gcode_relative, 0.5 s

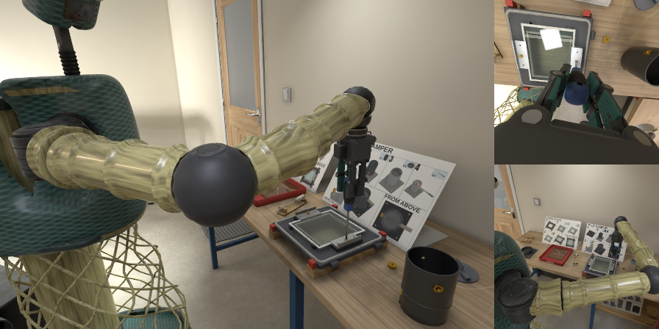R 828 -200 235, 0 0 -100, 20 -98 0, 31. Base. Camera 518 -896 568, 3 94 -33, 100 -6 -6

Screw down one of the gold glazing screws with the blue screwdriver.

G91 G1 X-0.6 Y0.5 Z1.9 A0.0 B0.1 C-39.1 S21.8
